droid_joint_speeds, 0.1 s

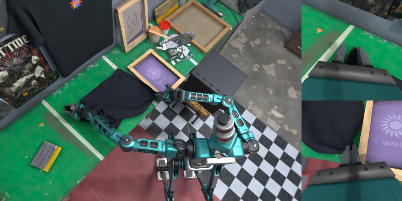R joints 93 -16 -92 67 -108 45 31, 463 303 70, 34 66 -67, 88 -47 -1, 6. L joints 61 85 -71 41 -130 27 52, 361 918 50, 36 82 -44, 91 -41 -1, 38. Torso joints 10. Camera -128 555 1319, 39 -15 -91, -5 -99 14

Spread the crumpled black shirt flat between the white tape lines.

[0.00, 0.01, 0.00, 0.01, 0.00, 0.00, 0.00, 0.95, 0.24, 0.27, 0.26, 0.45, -0.06, 0.46, -0.26, 0.60, 0.000]
